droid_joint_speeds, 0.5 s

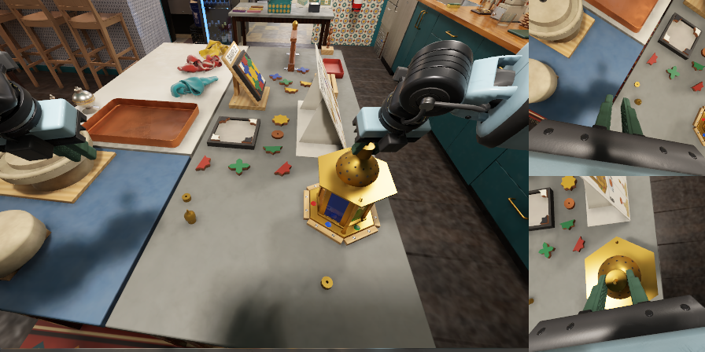R joints 127 48 -100 110 -102 76 64, 551 -226 237, 41 0 -91, 0 -100 0, 33. L joints 120 69 -81 123 -101 91 65, 479 335 286, 42 7 -90, 19 -98 1, 16. Torso joints 442. Base. Head 0 47. Camera 173 0 554, 68 0 -73, 0 -100 0

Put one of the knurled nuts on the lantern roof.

[0.00, 0.00, 0.00, 0.00, 0.00, 0.00, 0.00, 0.49, 0.00, 0.00, 0.00, 0.00, 0.00, 0.00, 0.00, 0.85, 0.000, 0.000, 0.000, 0.000, 0.00, 0.00]
